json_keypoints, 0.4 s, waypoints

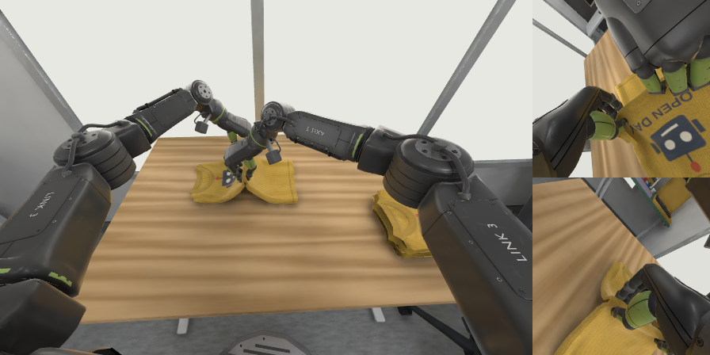R 520 145 100, 11 1 -99, -20 98 -1, 4, tips 14 29 124, 21 48 125, 3 48 126, -13 48 122, -28 49 109. L 652 174 100, 13 3 -99, -19 98 0, 1, tips 17 -50 122, 21 -69 124, 3 -62 126, -13 -61 122, -28 -64 109. Base. Head 8 45. Camera 105 13 532, 70 10 -71, 14 -99 0
{"right": {"points": [507.1, 144.2, 219.3, 522.2, 133.9, 100.1, 517.6, 157.0, 99.9], "thumb": [14.2, 29.1, 124.1], "index": [20.7, 47.7, 124.8], "middle": [3.4, 47.7, 125.9], "ring": [-12.6, 47.6, 122.0], "little": [-27.9, 49.1, 108.7]}, "left": {"points": [636.6, 170.6, 218.5, 650.5, 184.1, 99.7, 654.4, 163.9, 99.6], "thumb": [16.6, -50.0, 122.1], "index": [21.2, -69.3, 124.3], "middle": [3.2, -61.8, 126.1], "ring": [-12.7, -61.2, 121.6], "little": [-28.0, -64.1, 109.1]}, "base": [0.0, 0.0, 0.000], "head": [0.139, 0.785]}

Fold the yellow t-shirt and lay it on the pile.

{"right": {"points": [504.7, 143.8, 253.0, 521.0, 135.3, 134.0, 517.1, 154.9, 133.7], "thumb": [19.3, 65.7, 107.9], "index": [18.6, 27.3, 114.6], "middle": [5.2, 36.7, 119.7], "ring": [-12.5, 47.0, 121.7], "little": [-27.9, 49.0, 108.7]}, "left": {"points": [634.4, 170.0, 253.0, 649.9, 184.3, 134.5, 653.7, 164.7, 134.3], "thumb": [20.0, -77.9, 104.9], "index": [20.7, -56.4, 120.9], "middle": [4.4, -48.1, 120.1], "ring": [-12.7, -61.9, 121.1], "little": [-28.0, -64.2, 109.1]}, "base": [0.0, 0.2, 0.000]}
